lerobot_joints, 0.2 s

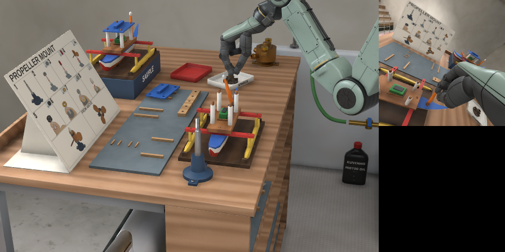R joints 22 15 121 17 -101 -13, 584 -119 183, 1 7 -100, 100 1 1, 0, tips 20 51 147, 31 63 150, 7 64 149, -13 50 72. Torso joints 676. Base. Camera -31 1499 804, 39 -82 -42, -91 -42 -1
{"j1.pos": 22.3, "j2.pos": 15.5, "j3.pos": 120.9, "j4.pos": 17.0, "j5.pos": -101.3, "j6.pos": -12.9, "grip.pos": 0, "thumb_x.pos": 19.7, "thumb_y.pos": 51.2, "thumb_z.pos": 147.0, "index_x.pos": 31.2, "index_y.pos": 63.4, "index_z.pos": 149.9, "middle_x.pos": 7.3, "middle_y.pos": 63.9, "middle_z.pos": 149.1, "ring_x.pos": -13.4, "ring_y.pos": 50.0, "ring_z.pos": 71.6, "t1.pos": 675.9, "forward.pos": 0.0, "left.pos": 0.0, "turn_left.pos": 0.0}

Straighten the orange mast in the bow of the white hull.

{"j1.pos": 22.4, "j2.pos": 15.9, "j3.pos": 120.4, "j4.pos": 17.3, "j5.pos": -101.6, "j6.pos": -12.6, "grip.pos": 0, "thumb_x.pos": 21.2, "thumb_y.pos": 60.2, "thumb_z.pos": 143.4, "index_x.pos": 29.7, "index_y.pos": 59.8, "index_z.pos": 147.8, "middle_x.pos": 7.3, "middle_y.pos": 61.3, "middle_z.pos": 147.0, "ring_x.pos": -13.5, "ring_y.pos": 50.1, "ring_z.pos": 71.7, "t1.pos": 676.0, "forward.pos": 0.2, "left.pos": 0.0, "turn_left.pos": 0.0}
